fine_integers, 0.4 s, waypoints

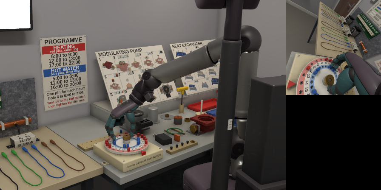R 293 351 85, 1 0 -100, 18 98 0, 52, tips 6 9 124, 24 76 125, 6 76 125, -10 40 66, -21 39 60. Base. Camera -824 702 585, 89 -35 -28, -36 -93 1
29340,35062,8463,2876,31228,-56,5153,565,920,12369,2356,7565,12532,619,7581,12519,-982,4008,6646,-2081,3891,5952,0,0,0

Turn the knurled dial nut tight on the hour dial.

26855,31759,8504,2909,31262,-10,4227,1574,1846,12447,2388,7529,12525,626,7532,12548,-995,4089,6600,-2133,3883,5946,-17,2,14
